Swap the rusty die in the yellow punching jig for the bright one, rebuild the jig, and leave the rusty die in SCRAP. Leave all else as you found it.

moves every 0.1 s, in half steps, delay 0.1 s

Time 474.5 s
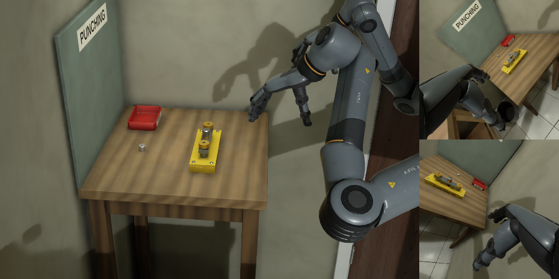C530 R578654621501600500409501541096t517487622i529606624m506607625r482607621e653678619 L539644522500600500592500460096t517513622i529394623m506393625r482393621e559644434

hold
B501500503
B503500511
B506500522
B509500533
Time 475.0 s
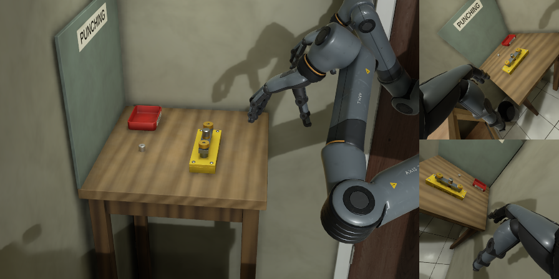C530 R574654620501600500408501538096t517487622i529606624m506607625r482607621e648678619 L538644519500600500593500463096t517513622i529394623m506393625r482393621e560644432

R495500498 L497502497 B511500543
B514501552
R499500496 B516501560
L499500498 B518501566
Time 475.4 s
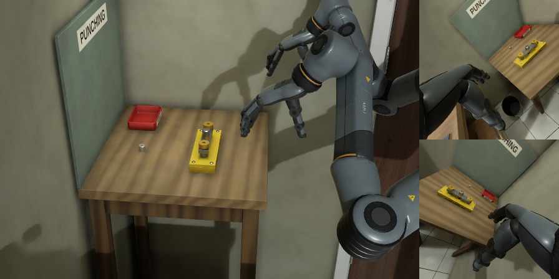C530 R555654608501600500403501526096t517487622i529606624m506607625r482607621e633678618 L533644504500600500597500475096t517513622i529394623m506393625r482393621e565644422

L499500496 B519501570
B521502575
B521502579
B522502579
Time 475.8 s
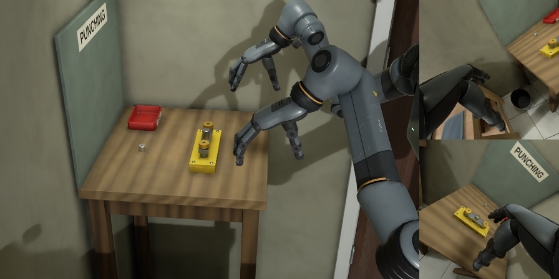C530 R527654584501600500400501504096t517487622i529606624m506607625r482607621e602678611 L528644477500600500600500497096t517513622i529394623m506393625r482393621e577644406

B522502578
B521502576
B520502573
R502498499 B519502568
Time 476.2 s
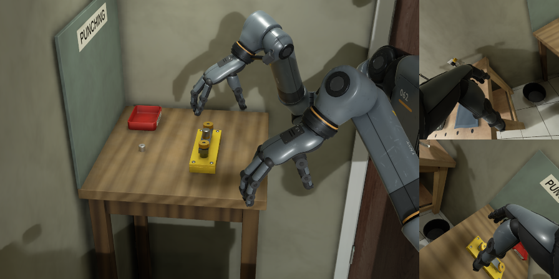C530 R501654548501600500403501478096t517487622i529606623m506607625r482607621e563678591 L531644445501600500597499523096t517513622i529394623m506393625r482393621e600644387

B517501562
B515501554
B513501546
R501500504 L501498504 B510501538
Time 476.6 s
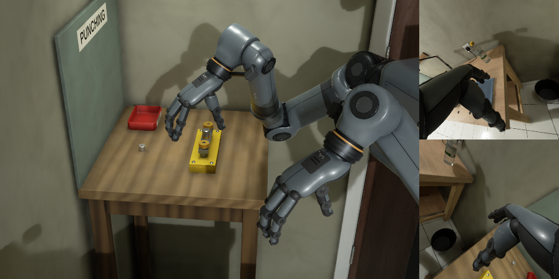C530 R491654524501600501407501463096t517487622i529606623m506607625r482607621e547678578 L536644427501600500593499538096t517513622i529394623m506393625r482393621e612644381

B508501529
R501498504 B505501519
L499500503
R501500504
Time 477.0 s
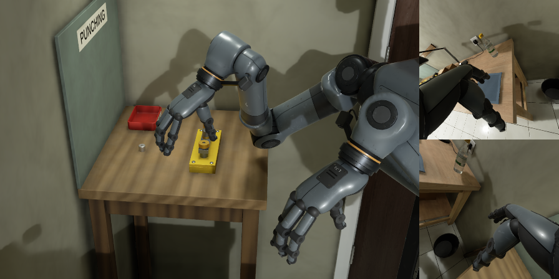C530 R488654512501600501410501456096t517487622i529606623m506607625r482607621e538678568 L540644418501600500589499545096t517513622i529394623m506393625r482393621e620644378

hold
L501498502
hold
hold
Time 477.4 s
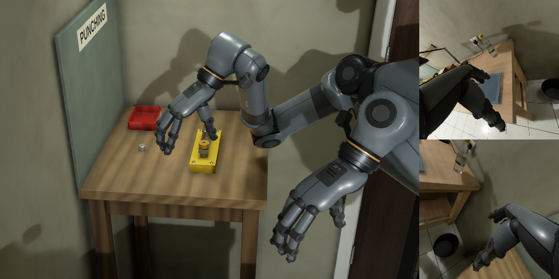C530 R488654513501600500410501456096t517487622i529606623m506607625r482607621e538678568 L539644419500600500589500545096t517513622i529394623m506393625r482393621e620644378

hold
hold
B500500500
R500502500e503494509 L500502500
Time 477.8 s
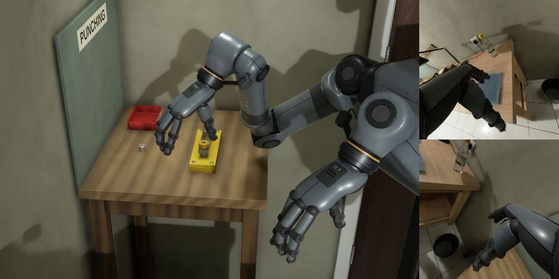C530 R488654512501600500410501456096t517487622i529606623m506607625r482607621e538678568 L539644419500600500589500545096t517513622i529394623m506393625r482393621e620644378

Re509490514 Le506494500
Re513488512 Le511490500
Re519488510 Le513484500
Re523484511 Le517482500
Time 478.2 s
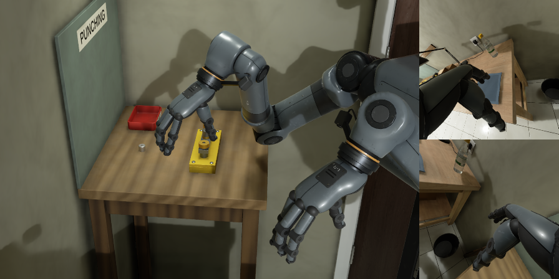C530 R488655512501600500410501456096t517487622i529606623m506607625r482607621e539676570 L539644419501600500589500545096t517513622i529394623m506393625r482393621e621643378

Re526482512 Le517480500
Re526480512 Le517478500
Re524480513 Le517478500
Re521480512 L501498502e515480501
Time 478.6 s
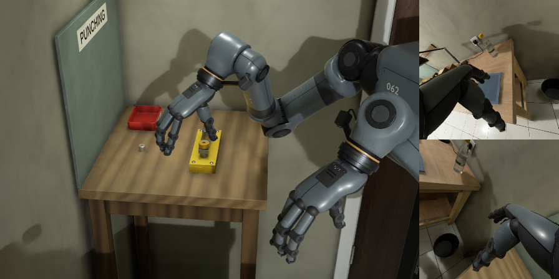C530 R488654512501600500410501456096t517487622i529606623m506607625r482607621e544672573 L539644419501600500589500545096t517513622i529394623m506393625r482393621e624638378

Re518484509 Le511484500
R500498500
Re505494502 Le504494501
hold
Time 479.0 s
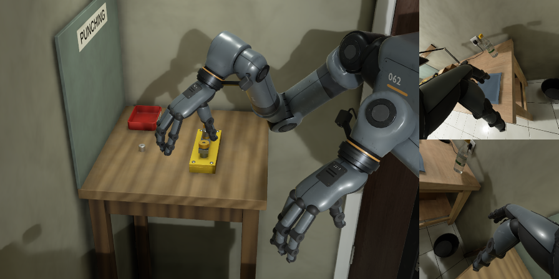C530 R488654513501600500410501456096t517487622i529606623m506607625r482607621e548668574 L540644419501600500589500545096t517513622i529394623m506393625r482393621e627634378

R500500500
hold
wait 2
Rr500498500
Rr502475501
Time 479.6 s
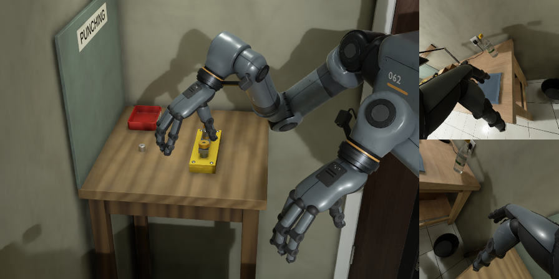C530 R488655512501600500410501456096t517487622i529606623m506607625r482607621e549668575 L539644419501600500589500545096t517513622i529394623m506393625r482393621e627634378

Rr505446485
Rr504442459
Rr502464447
Rr500488467
